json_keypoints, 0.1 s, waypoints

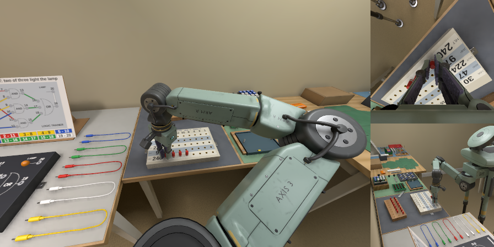R 549 20 54, 0 0 -100, 72 70 0, 9. Base. Head -8 40. Camera 239 -12 463, 76 -11 -64, -14 -99 0
{"arm": {"points": [548.3, 19.7, 174.3, 538.3, 9.5, 54.2, 559.4, 30.1, 54.3]}, "base": [0.0, 0.0, 0.000], "head": [-0.142, 0.694]}

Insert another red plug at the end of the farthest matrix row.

{"arm": {"points": [548.2, 20.0, 167.1, 541.4, 12.8, 47.0, 556.0, 27.1, 47.1]}, "base": [0.4, -0.2, 0.000], "head": [-0.143, 0.690]}
